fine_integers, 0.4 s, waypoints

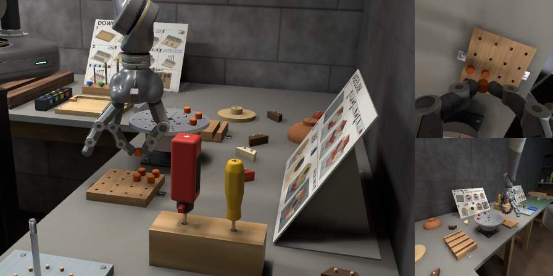R 518 83 109, 0 0 -100, -76 -64 0, 12, tips 0 -20 175, 30 105 171, 0 15 178, -30 106 171. Camera 1241 -630 478, -57 76 -33, 80 61 3
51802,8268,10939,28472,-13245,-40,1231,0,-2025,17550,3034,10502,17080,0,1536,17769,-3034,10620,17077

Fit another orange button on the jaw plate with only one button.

50822,15671,16266,28277,-13170,-181,0,0,-1128,17204,3034,9447,17579,0,97,17169,-3034,9571,17608
